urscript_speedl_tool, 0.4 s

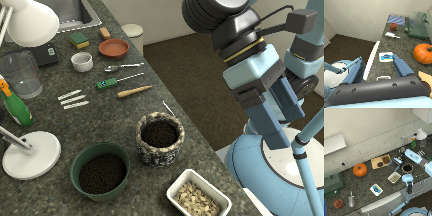R 206 266 205, 54 58 -61, -65 -17 -74, 81. Camera 658, 4 75 66, 100 -5 0

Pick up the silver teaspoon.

speedl(in_tool([-0.167, -0.078, -0.052, -0.19, -0.59, 0.16]), a=5)
rq_move(174)
